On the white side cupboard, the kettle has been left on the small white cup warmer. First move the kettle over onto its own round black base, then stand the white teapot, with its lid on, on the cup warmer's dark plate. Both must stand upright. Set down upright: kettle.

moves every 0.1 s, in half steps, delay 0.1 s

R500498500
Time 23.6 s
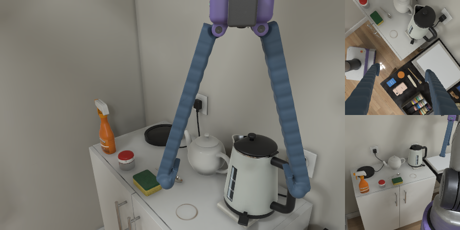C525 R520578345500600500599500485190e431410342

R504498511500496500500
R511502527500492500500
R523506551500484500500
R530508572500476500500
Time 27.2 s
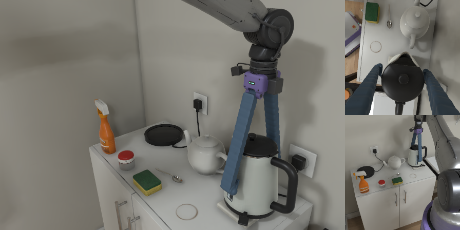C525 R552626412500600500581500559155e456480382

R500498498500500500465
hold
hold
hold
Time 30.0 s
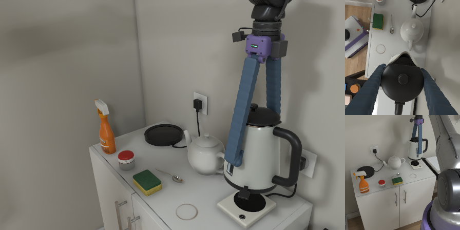C525 R551601414500600500581500559139e453465381

R450406551498510498500
R438424565500514500500
R429442573500516502500
R426462577498518502500
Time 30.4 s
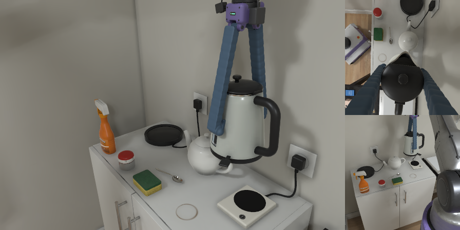C525 R540586426501600500586499551139e445447387

R425476582498520500500
R423484586500520502500
R425484586500522502500
R431486585500524502500
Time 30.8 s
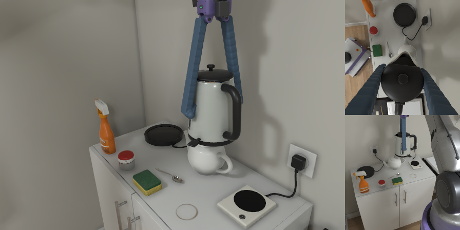C525 R525583444501600499593499537139e435437397

R431488587500524502500
R434488590500524502500
R438486592500524500500
R441488595500524500500
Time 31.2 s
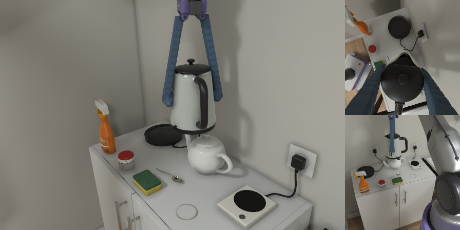C525 R511583464500600499598500518139e428435407

R444486599500522500500
R450488598502522500500
R454490599502522500500
R454488599502522500500
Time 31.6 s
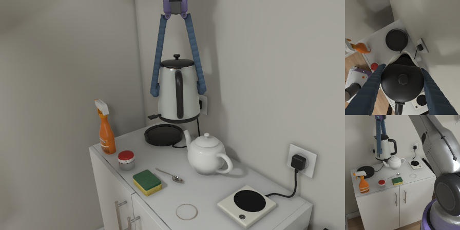C525 R500583486501600499600499500139e421439420

R456492601502520500500
R460504602502520500500
R460512598502518500500
R463532593502516500500
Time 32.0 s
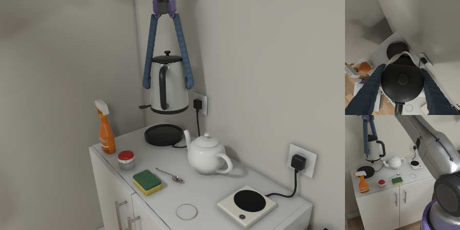C525 R491585508500600499599500484139e416451432

R468550585502512500500
R475568565502508500500
R482582550
R487582531
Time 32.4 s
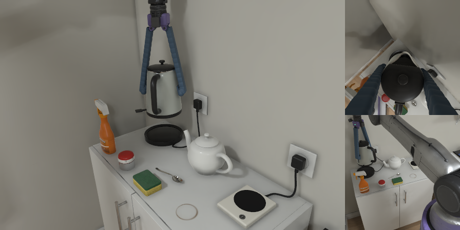C525 R484600525500600499597499475139e414474444

R492576515
R499558504
R500534498
R499506496
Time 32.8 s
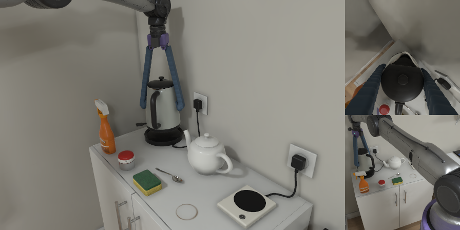C525 R483618529500600500597500476139e413492448

R499490496
hold
hold
hold
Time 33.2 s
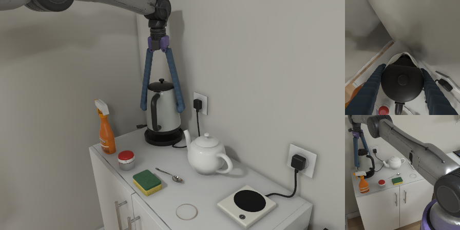C525 R483619529500600500597500476139e414493448

hold
R497486494
R495484493
R495484493
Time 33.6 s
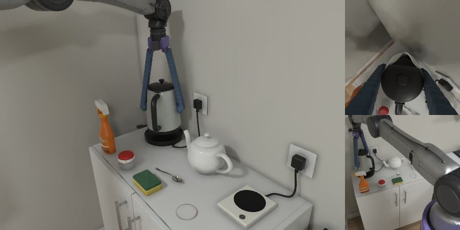C525 R483619529500600500597500476139e414492448

hold
hold
hold
R496498490
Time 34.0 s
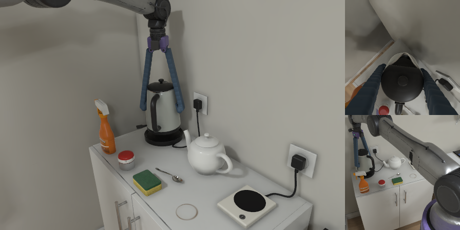C525 R483618528500600500597500476138e413491447

R498510486
R498518486
R496518490
R497514492
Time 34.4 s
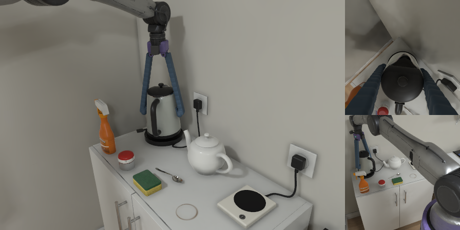C525 R482623527500600500597500476138e414489447

R499506496
hold
R500500498
hold
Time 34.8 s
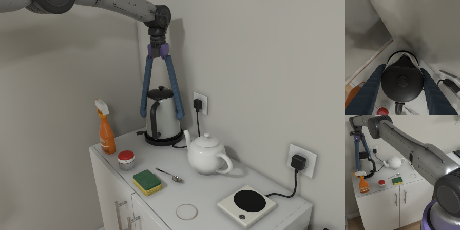C525 R482625527500600499597500476138e414494447

hold
R499502496504500499535
R499498496
hold
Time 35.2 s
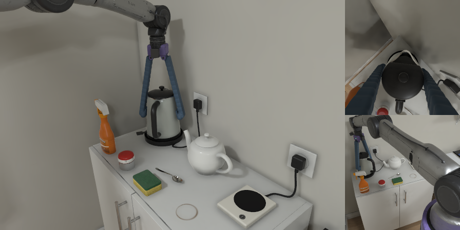C525 R482626526500600499597499476154e414494448

hold
hold
R500496498
hold
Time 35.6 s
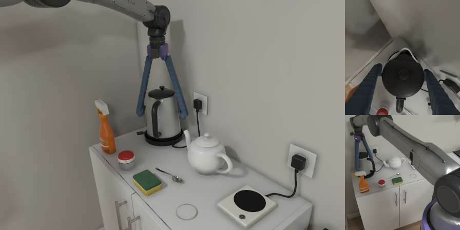C525 R482626526500600500597500476174e414490447

hold
hold
hold
hold
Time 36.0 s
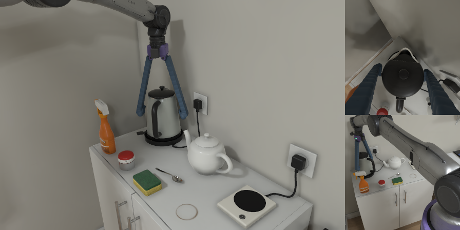C525 R482626526500600500597500476174e414490447

R500498500
hold
R500498500
hold
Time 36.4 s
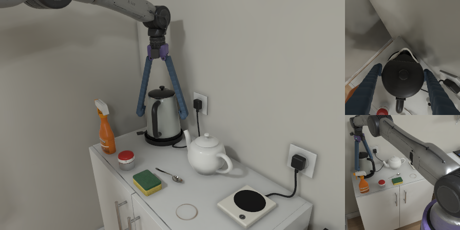C525 R482626527500600500597500476174e414491447

hold
R500476498
R500452498
R500420498
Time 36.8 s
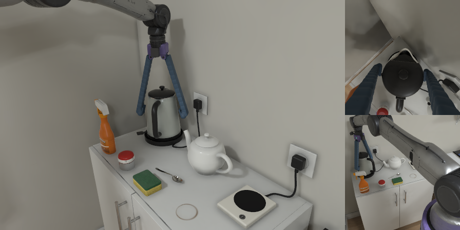C525 R483621527501600500597499476174e414487447

R499404496
R503388495
R504388485
R515398467
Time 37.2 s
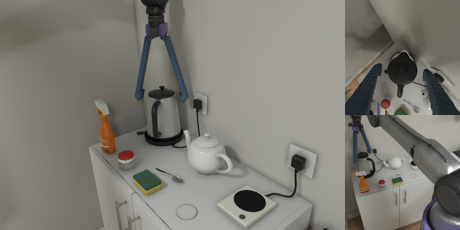C525 R483603526501600501597499476174e413476446

R525418445
R536446423498496502500
R545470407498490502500
R552486400498480502500
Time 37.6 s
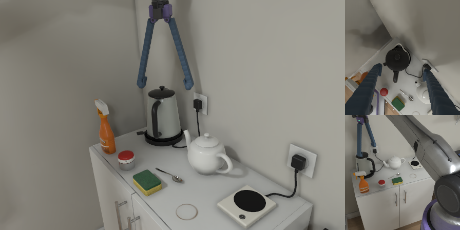C525 R489588514500600500598500478174e415459438

R554492400498470500500
R555496407498466500500
R554496414498464500500
R558498421500462498500
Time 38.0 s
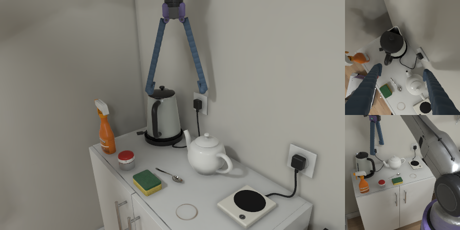C525 R501587493500600501600500500174e422450427

R556498424500462498497
R554502426498462498497
R557512430498464498500
R550532439498466500500
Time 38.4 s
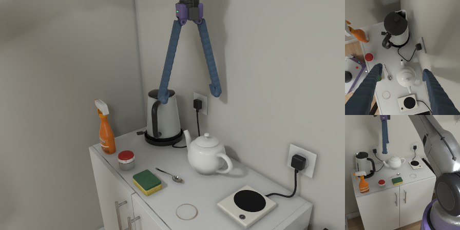C525 R514589475500600501595500532171e430450416

R539550453500468500500
R522570472500470498500
R508580488499474496500
R502566498499480496500
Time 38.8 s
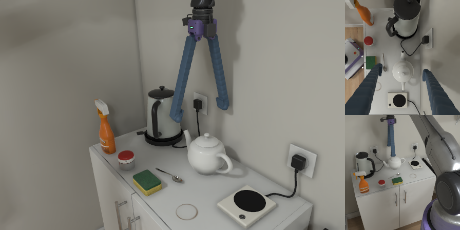C525 R520601469499600500586501550171e435457413

R500546498500488498500
R500520498
hold
hold
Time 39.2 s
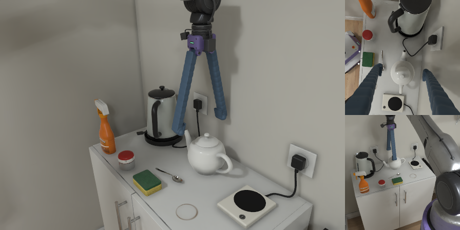C525 R520610469500600500582500557171e436462414

R500496498500498500500
hold
R500496498500500500500
R500500498
R500514498
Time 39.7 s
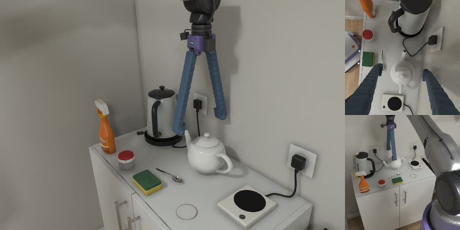C525 R520610469500600500582500557171e436462414

R502532498
R502556500500498500500
R502576500
R502592498500496500500
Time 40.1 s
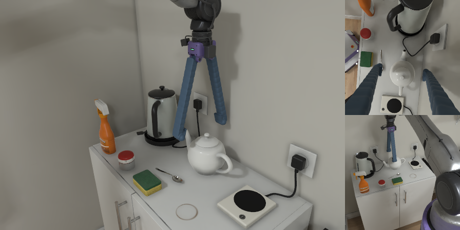C525 R520617469500600500582501558171e438467415

R504594497
R502588498502498498500
R502574500
R502552500
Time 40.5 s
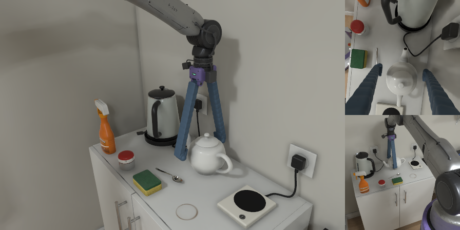C525 R520638468499600499581501559171e440483416

R500536500502500498460
R500518498502500498460
R500504498502500500460
R500498498500500500477
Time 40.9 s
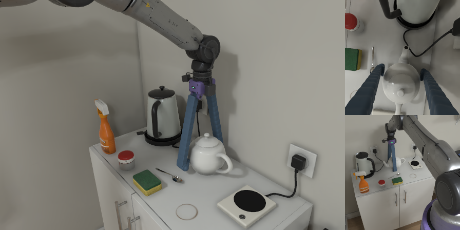C525 R521647469500600500580500559146e441490417

hold
hold
R500486500
R500472500
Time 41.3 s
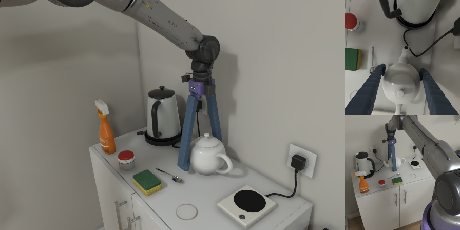C525 R521647469500600500580500559145e441490417

R502454498
R500444498
R500444498
R500458498
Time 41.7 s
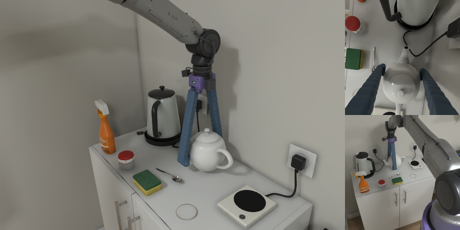C525 R521639469500600500580500559145e440482416

R500476500
hold
R500492498
hold
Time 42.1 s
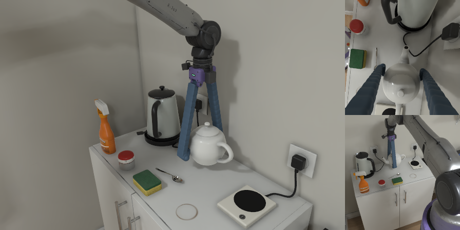C525 R521636469500600500580501559145e440481416

hold
hold
R508492485
R517492467
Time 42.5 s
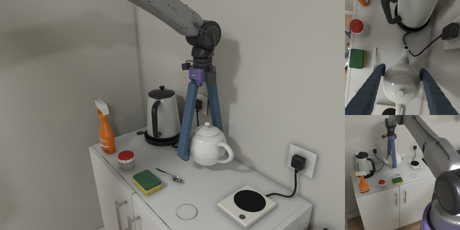C525 R521636469500600500580500559145e440481416

R527492447
R535490433
R541492420
R546494413
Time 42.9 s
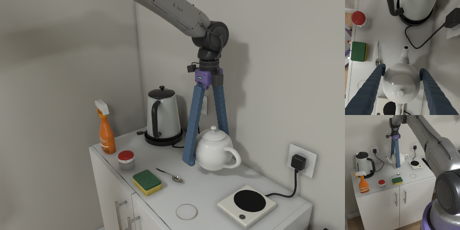C525 R527635457499600500580500559145e445479407

R549494408
R548492411
R548494411
R548496411
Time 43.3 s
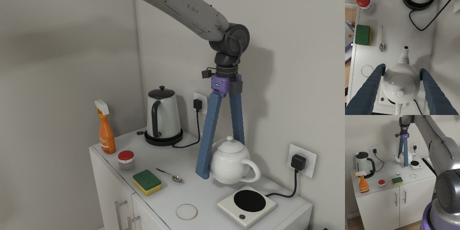C525 R537636438499600501580500559145e451481396

R545500417
R539506429
R528512449
R517516467
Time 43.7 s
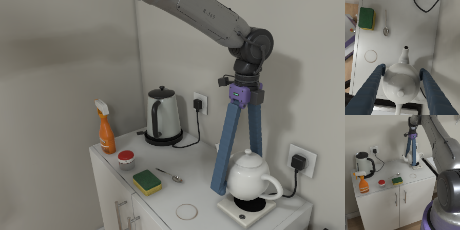C525 R545637423499600501580501559145e455485388

R508514485
R501512496
R500506500
hold
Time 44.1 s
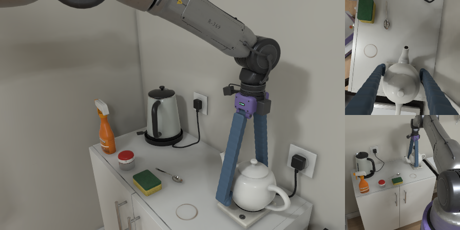C525 R548642418500600500580500559145e456489386

hold
R500504500502500500529
hold
hold
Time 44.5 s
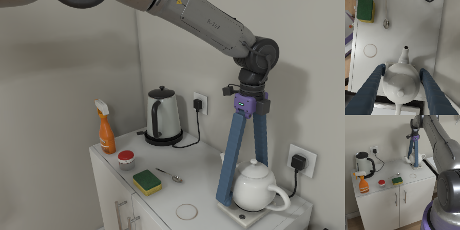C525 R548642418500600500580500559148e456489386

hold
R498486498
R500472498
R500452500
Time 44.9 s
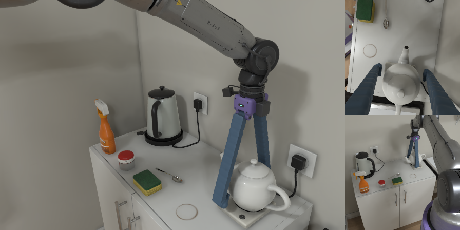C525 R548642418500600500580500559174e456489386

R498434498
R500416498
R498404498
R500400498
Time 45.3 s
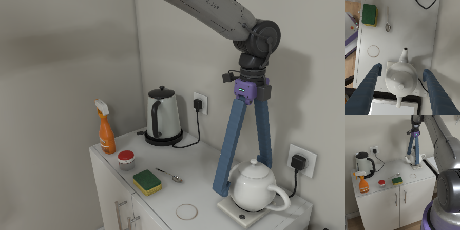C525 R548629418501600500580499559174e455478385

R498402498
R500408500
R498414500
R498430498
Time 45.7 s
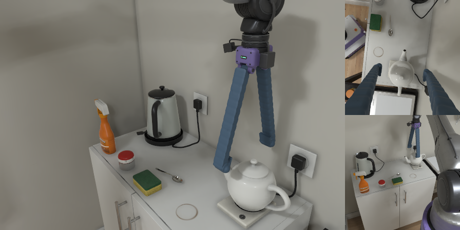C525 R548609418501600501580499559174e452464384

R500450498
R500470498
hold
hold
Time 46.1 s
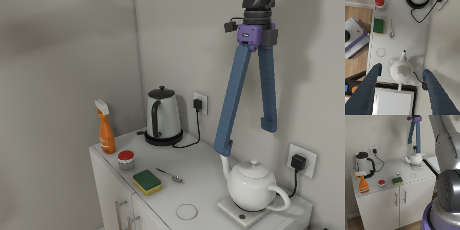C525 R548598418500600500580500559174e450459384

hold
hold
hold
hold
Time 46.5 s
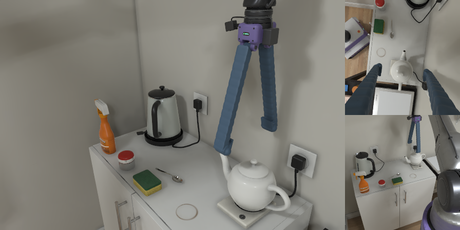C525 R548598418500600500580500559174e450459384

hold
hold
hold
hold
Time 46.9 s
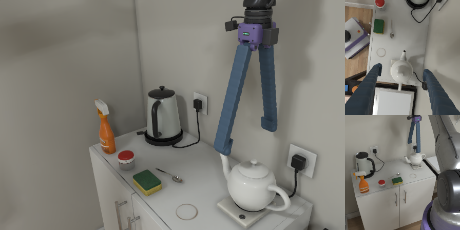C525 R548598418500600500580500559174e450459384

hold
hold
hold
hold
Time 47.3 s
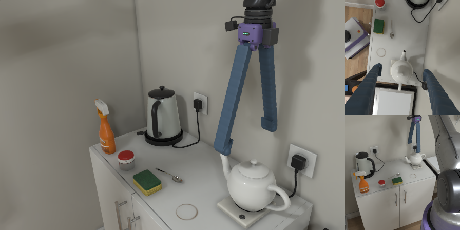C525 R548598418500600500580500559174e450459384

done
